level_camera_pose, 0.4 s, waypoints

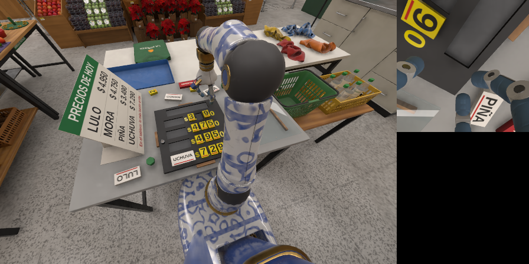R 42 455 525, 6 100 5, -37 -2 93, 46, tips 0 -55 146, 16 10 148, -16 9 147. Base. Camera 533, 0 84 55, 100 0 0
R511614381506600505463498593046t500500500i500500500m500500500 B500500500

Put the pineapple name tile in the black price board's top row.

R515617409499600503445497583047m499500500
